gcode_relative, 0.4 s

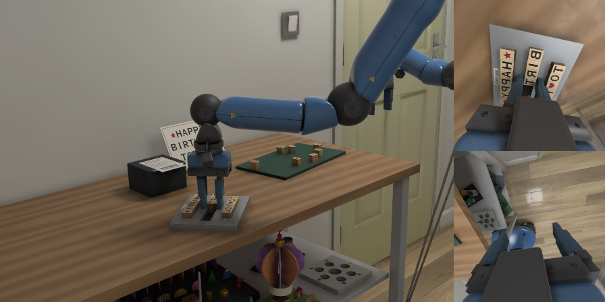R 549 -291 98, 0 0 -100, 0 -100 0, 94. L 424 584 31, 0 0 -100, -80 -60 0, 28. Base. Camera -537 1363 505, 73 -63 -27, -66 -75 -4

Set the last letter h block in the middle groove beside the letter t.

T2 G91 G1 X13.8 Y-35.2 Z33.0 A0.1 B-0.1 C-5.3 S28.5
